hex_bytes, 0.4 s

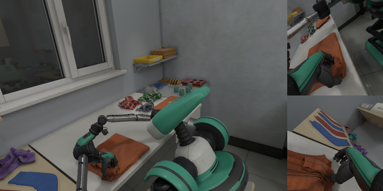R -386 627 799, -14 99 -9, -84 -17 -52, 48, tips 15 13 125, 21 77 125, 4 76 125, -13 77 122, -28 79 109. L -219 626 666, 0 100 0, -47 0 -88, 45, tips 15 -17 125, 21 -76 125, 4 -77 125, -13 -77 122, -28 -79 109. Base. Camera 1442, -3 35 94, 100 9 0

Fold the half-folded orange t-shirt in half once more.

88F96B83980080080087C7F98247FE8008008008008008008008008008008008007BC9AC800800800800892800800800800800800800800800800800800800800800800800800
